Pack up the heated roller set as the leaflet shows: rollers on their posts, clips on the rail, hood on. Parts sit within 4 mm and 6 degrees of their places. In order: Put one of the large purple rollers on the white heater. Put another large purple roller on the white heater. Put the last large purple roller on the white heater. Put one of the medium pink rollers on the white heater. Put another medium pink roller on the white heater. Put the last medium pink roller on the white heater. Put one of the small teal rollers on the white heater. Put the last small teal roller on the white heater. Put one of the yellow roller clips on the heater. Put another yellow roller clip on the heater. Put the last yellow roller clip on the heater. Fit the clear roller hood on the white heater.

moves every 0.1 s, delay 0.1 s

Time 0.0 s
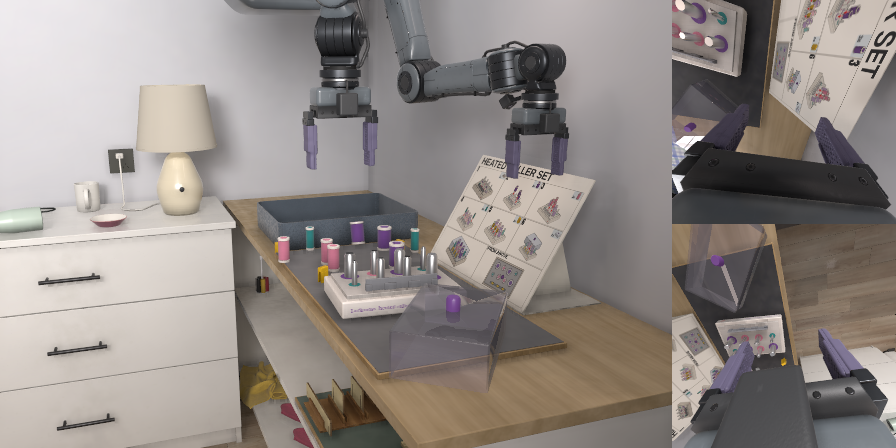C514 R502541523500600500405500469094e437448544 L599553565500600500595500532094e551508641

hold
B502497496
B507490485
B513480471
B518469457
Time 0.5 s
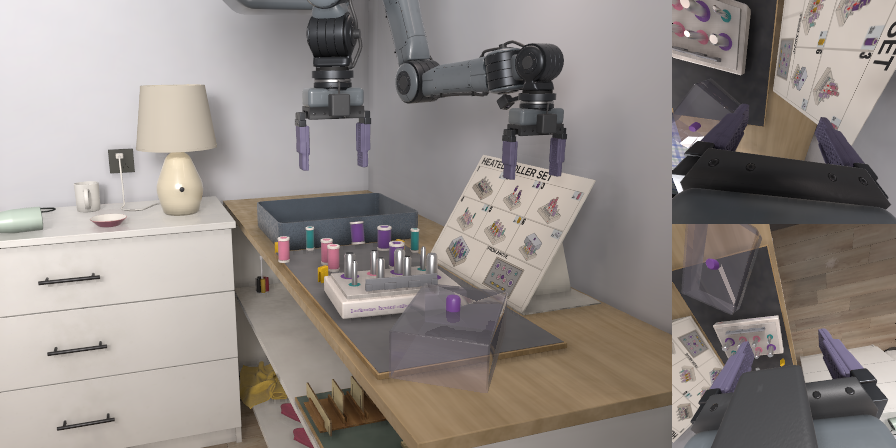C514 R494541518500600500404500473094e429448541 L593553556500600500596500527094e547508633

B523460446
B527454437
B529451431
B530449428
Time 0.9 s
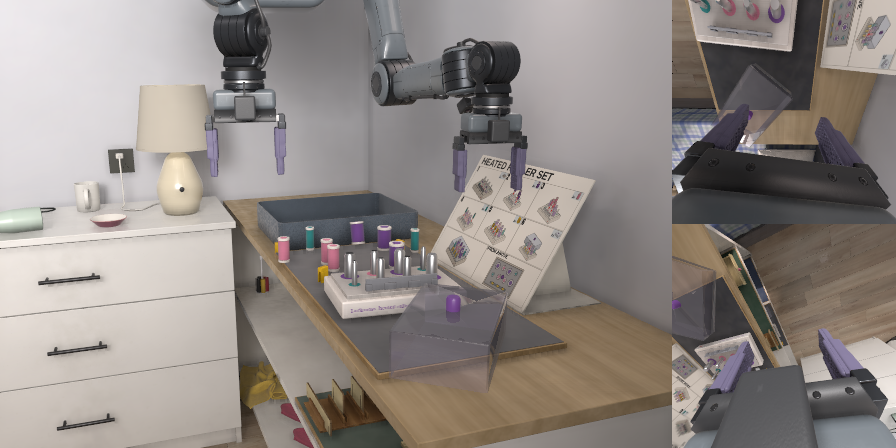C514 R452541500500600500400500491094e394448535 L557553518500600500600500509094e527508604

B530448428
B528451432
B525456439
B522463448
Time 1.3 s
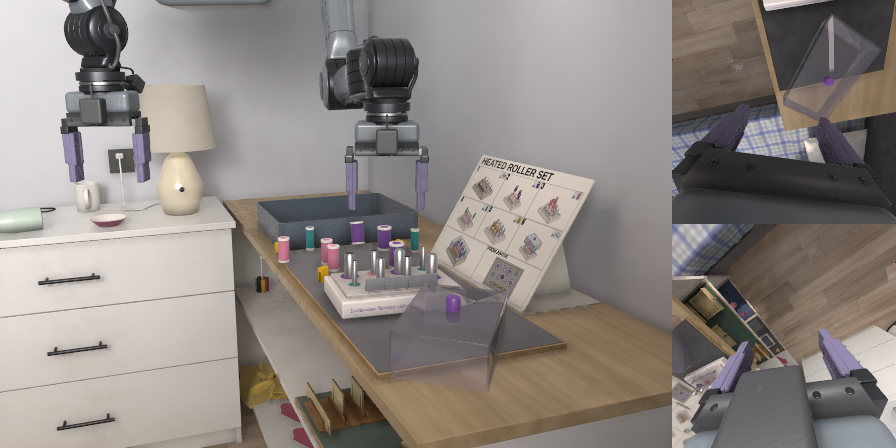C514 R408541490500600500400500510094e362448536 L514553489500600500600500490094e505508581

B517471459
B512480472
B506491486
hold
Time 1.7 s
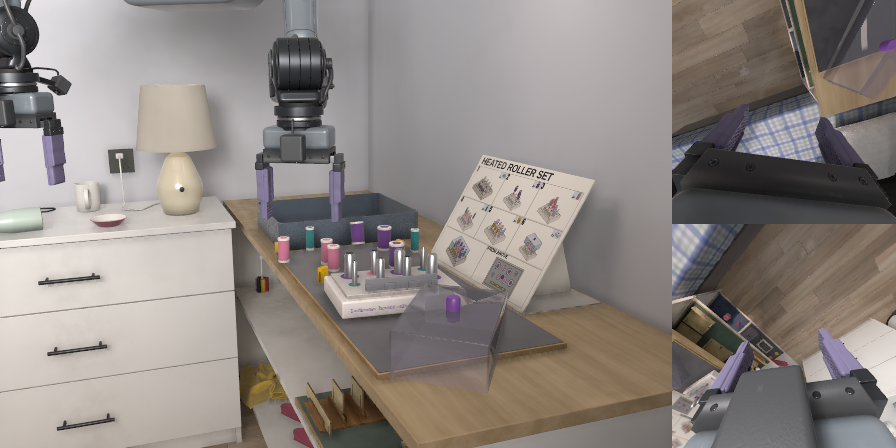C514 R381541489500600500402500521094e337448540 L486553476500600500598500479094e485508566

hold
hold
hold
hold
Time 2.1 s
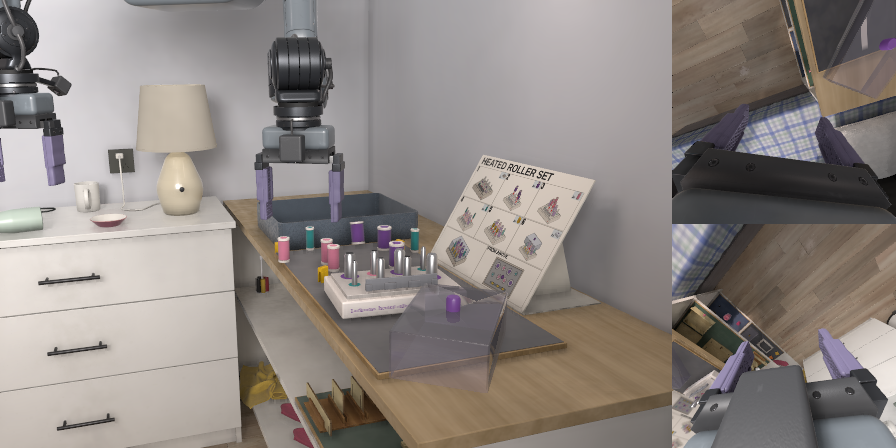C514 R382541489500600500402500521094e337448540 L487553476500600500598500479094e484508566

hold
hold
L501499499499501499500
L504498496498502497500
L508496492496504495500
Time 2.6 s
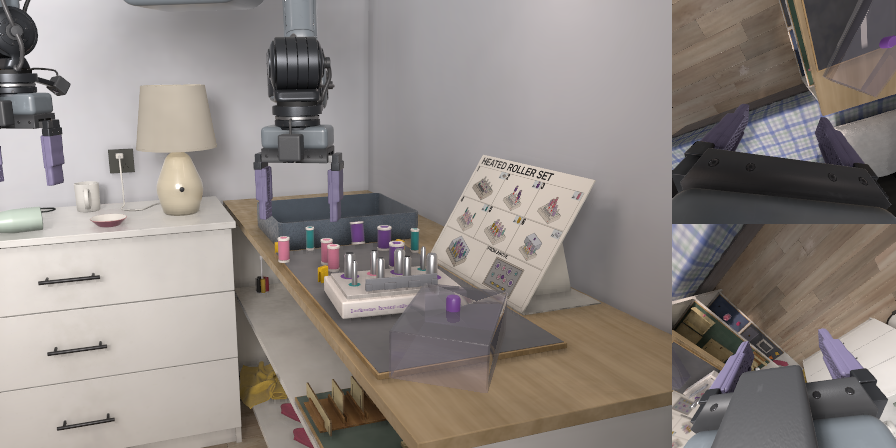C514 R382541489500600500402500521094e336448540 L488553475502600498597498478094e485508566

L510494488493506492500
L513493487492508490500
L515491486491510488500
L515489485490513487500
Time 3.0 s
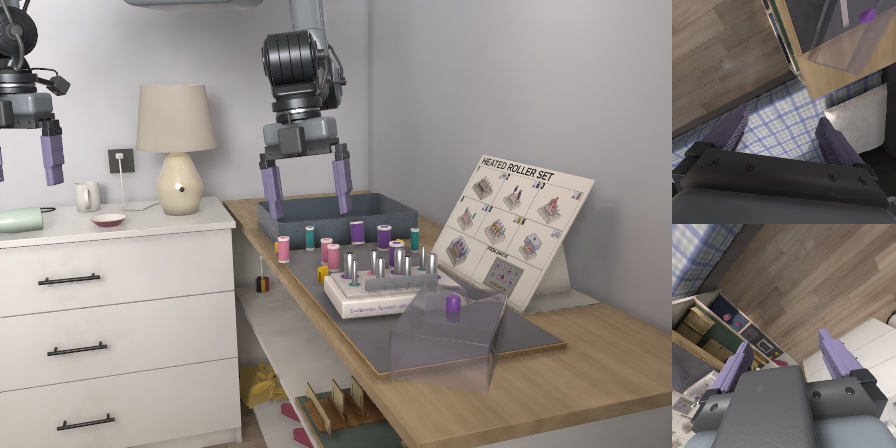C514 R382541489500600500402500521094e336448540 L493550469516598486592480467094e494508566

L513488485490516486500
L510489486490518485500
L506491489490520484500
L501494493491523484500
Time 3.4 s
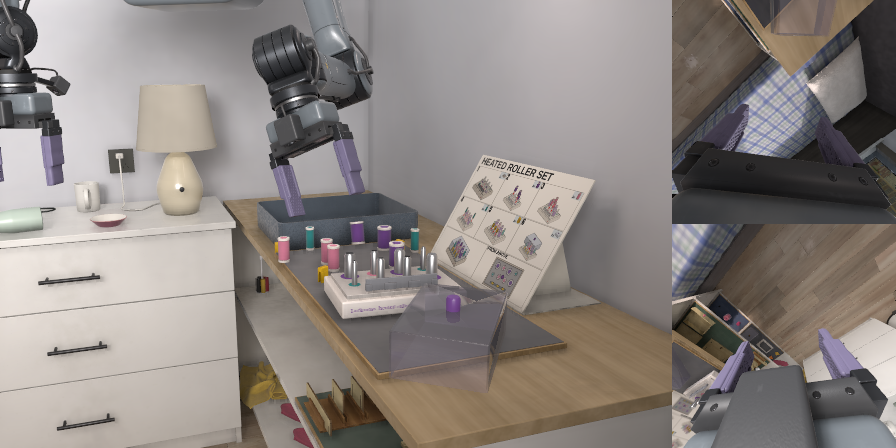C514 R382541489500600500402500521094e336448540 L497545464529590468577458452094e505506568

L497498498492526485500
L493504506495528485500
L490511515498529486500
L489518524500530487500
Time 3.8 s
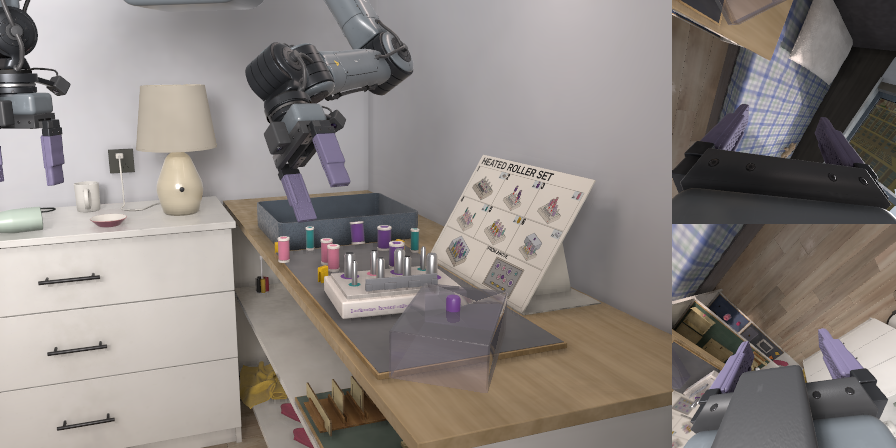C514 R382541489500600500402500521094e336448540 L495546465531577444535437431094e528496571

L489525536503531489500e541470509
L492531547506530490500e540466508
L497534556509529492500e536464507
L502535566512528493500e533462507
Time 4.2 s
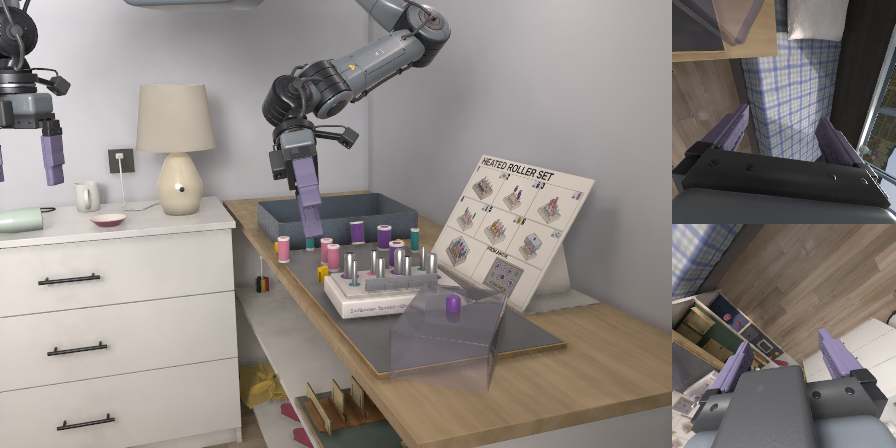C514 R382541489500600500402500521094e336448540 L492559485516578440490441420094e545481574

L508534575514526494500e530460505
L514531581516524496500e526459503
L521526584518521497500e523458502
L526518585518518497500e518460501
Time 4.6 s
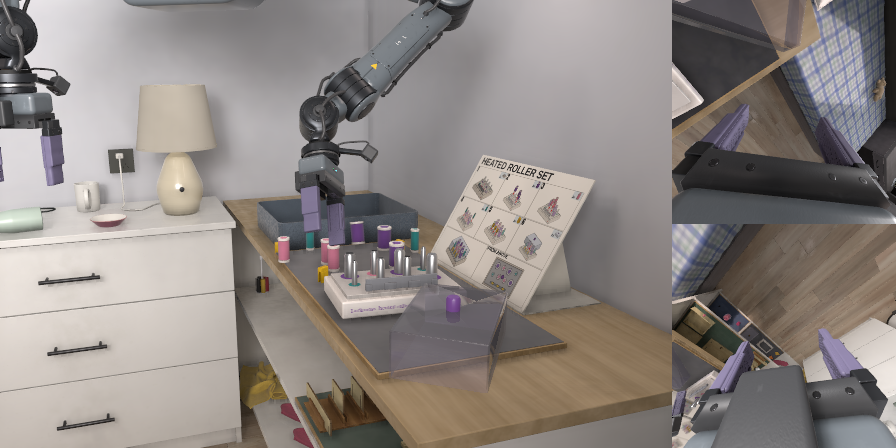C514 R382541489500600500402500521094e336448540 L498573520503590456456462419094e557463576

L527511582518515498500e515462500
L528506578518512499500e512464499
L528500572517509499500e509467498
L526496564515507499500
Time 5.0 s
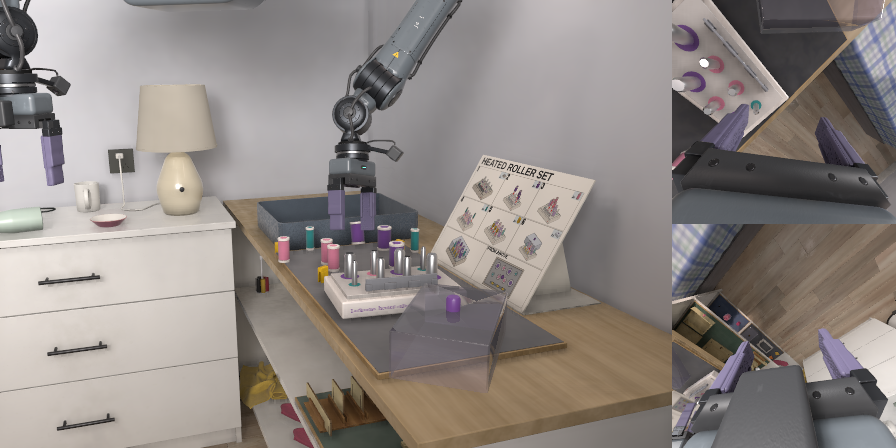C514 R382541489500600500402500521094e336448540 L511575555499598481440484422094e562447576

L522494554513506499500
L518492544511505499500
L514492533508503500500
L510495523506501500500
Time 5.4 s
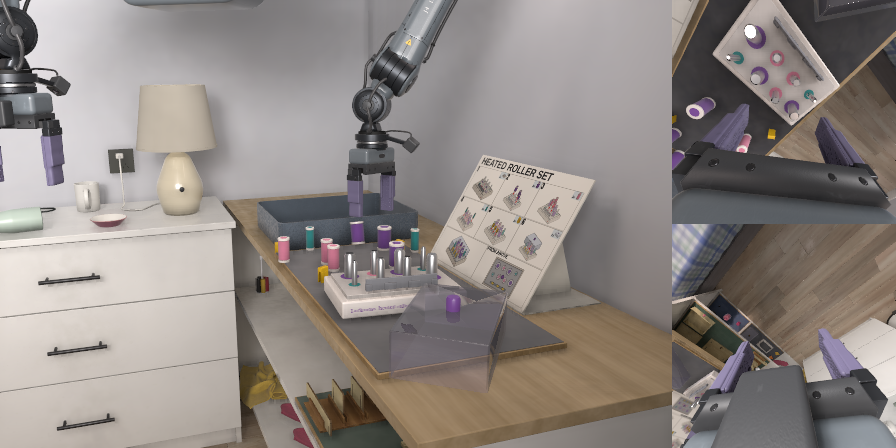C514 R382541489500600500402500521094e336448540 L519572573500600496434497425094e564440575

L506498511
L502499504
hold
hold
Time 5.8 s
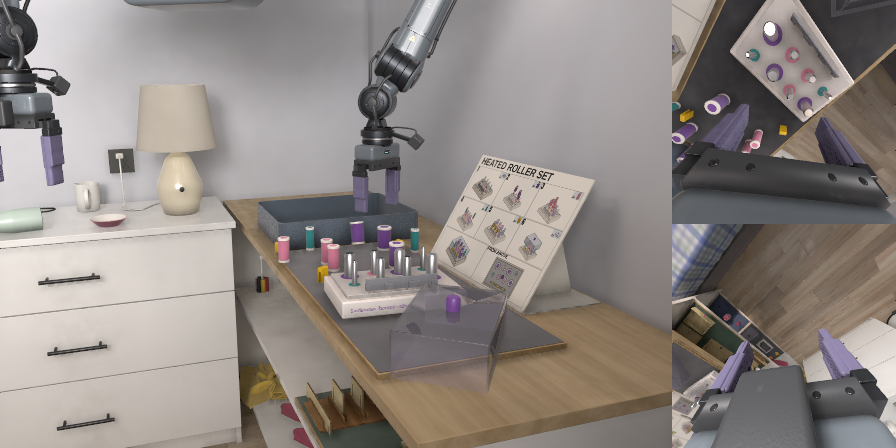C514 R382541489500600500402500521094e336448540 L521571578500600500434500425094e564437575

L505508515501501500464
L510517531
L512522542500500500500
L514523545
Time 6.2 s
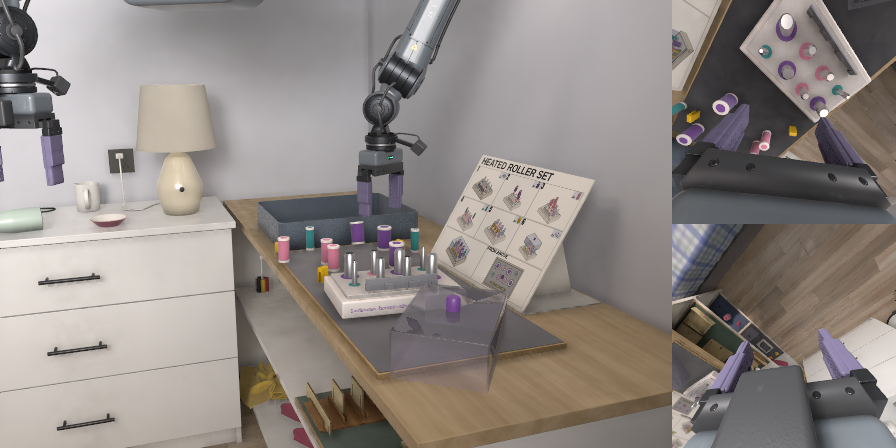C514 R382541489500600500402500521094e336448540 L525578589500600500433500425078e564442578

L515524547
L515524547
L514525546
L514526544e493527519
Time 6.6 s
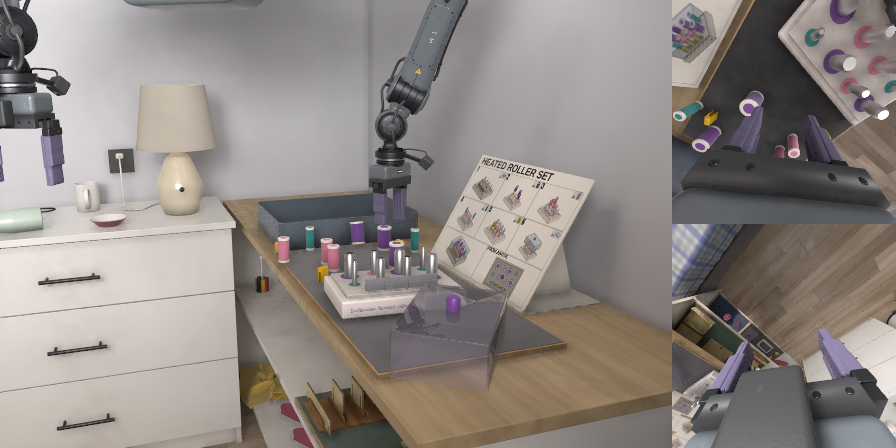C514 R382541489500600500402500521094e336448540 L532588609500600500433500425058e563452586

L511526536
L508524525
L504514513
L502504504
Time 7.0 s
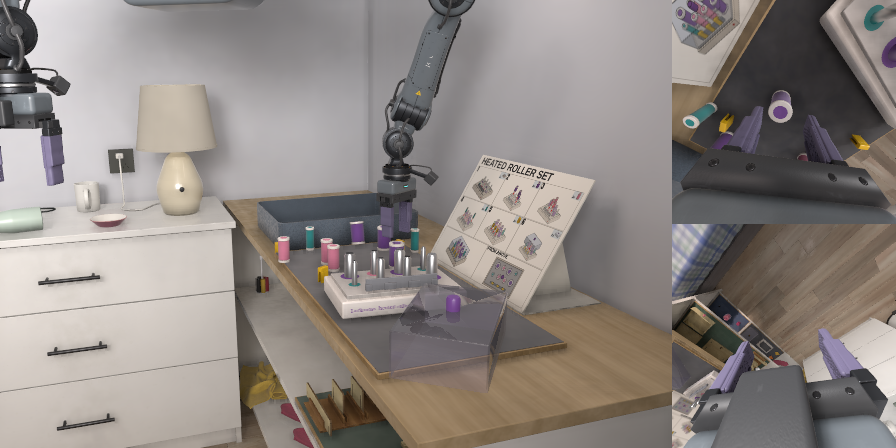C514 R382541489500600500402500521094e336448540 L536598621500600500433500425058e560461592

hold
hold
L499510501
L500520501
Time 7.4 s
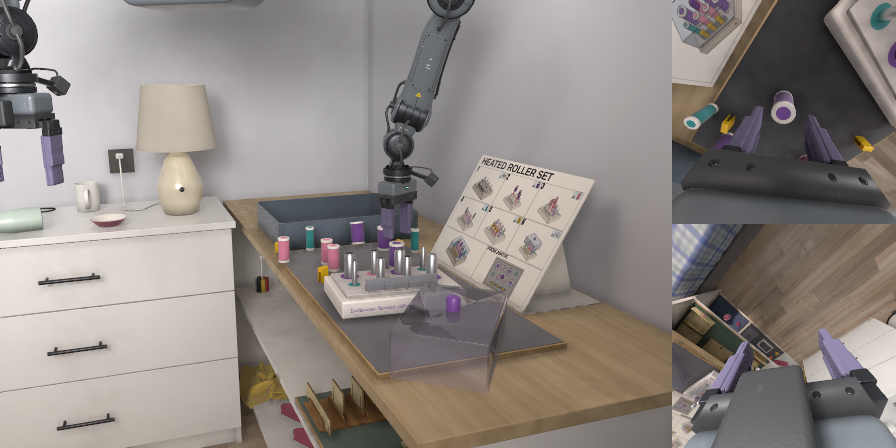C514 R382541489500600500402500521094e336448540 L536600621500600500433500425058e559463593

L499522501
L500518500500500500460
L500511499500500500460
L500505499500500500460
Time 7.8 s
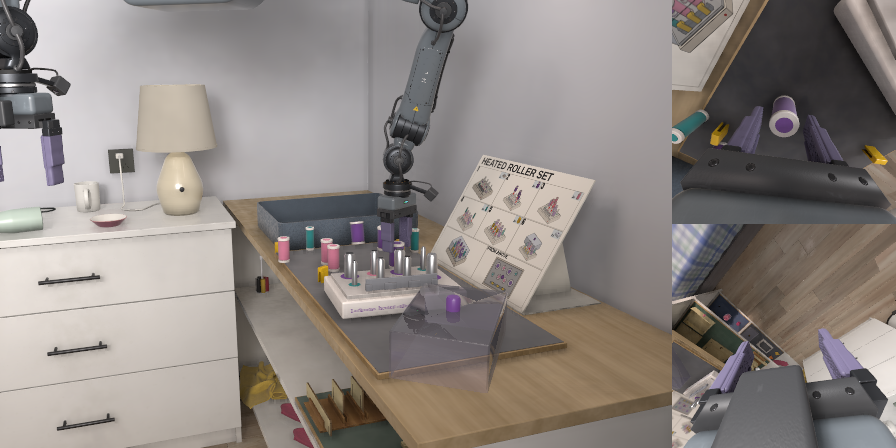C514 R382541489500600500402500521094e336448540 L536607621500600500433500425058e556469596

L500502500
L500501500500500500460
L500500500500500500460
hold
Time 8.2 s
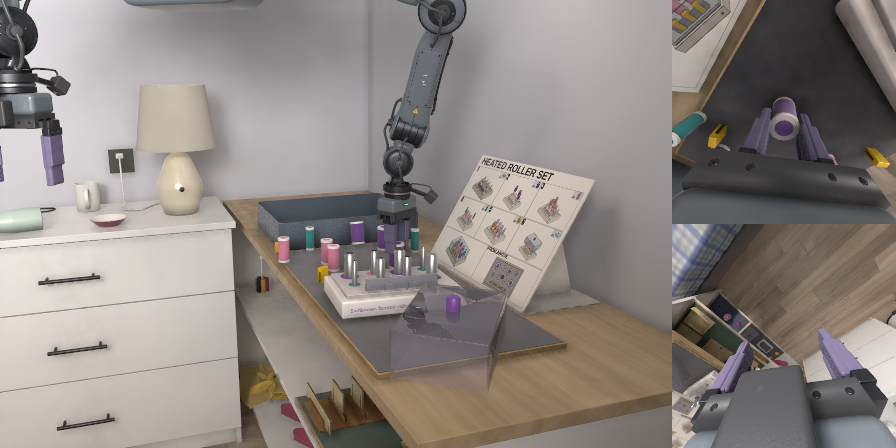C514 R382541489500600500402500521094e336448540 L536608621500600500433500425037e556469596

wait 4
L500484499
L501467497
L505457490
L505456481500500500500
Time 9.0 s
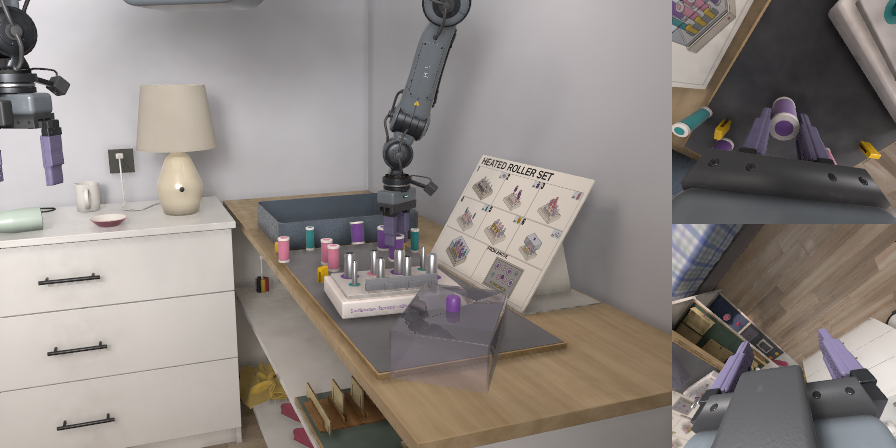C514 R382541489500600500402500521094e336448540 L536599620500600500433500425036e560460591

L507462471
L510471462
L512481455
L512488451
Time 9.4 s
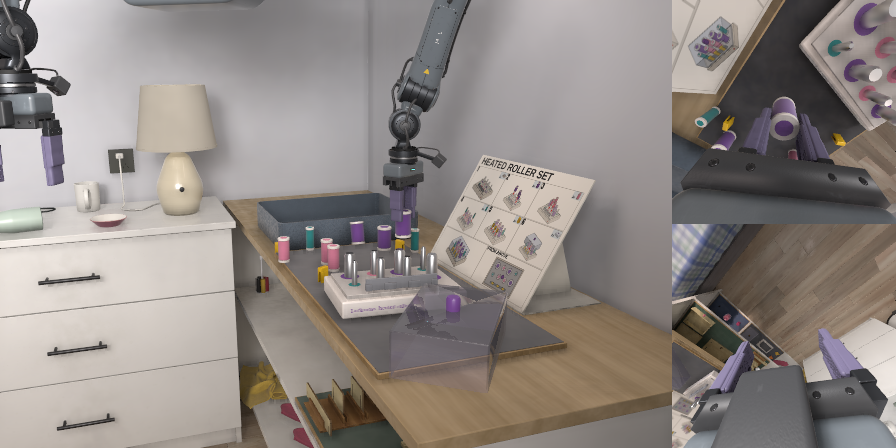C514 R382541489500600500402500521094e336448540 L540583606500600500433500425036e564444581

L512493450
L513495450
L514496450
L514497451
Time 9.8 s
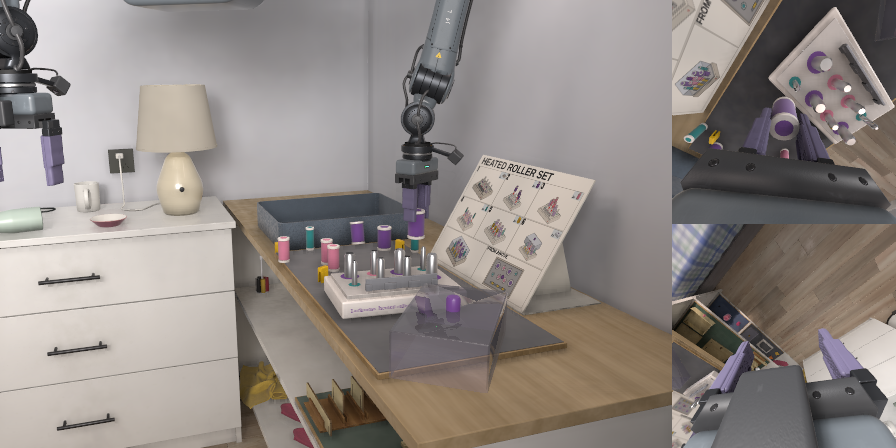C514 R382541489500600500402500521094e336448540 L544581587500600500433500425036e564438577

L511500458
L509503469
L504503484
L501501495
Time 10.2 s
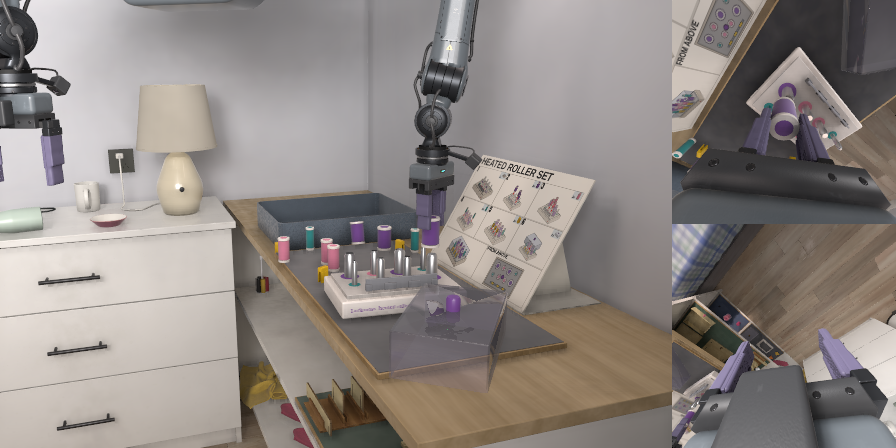C514 R382541489500600500402500521094e336448540 L549581568500600500433500425036e564437574

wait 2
L500500500
hold
L500502500
L500507500
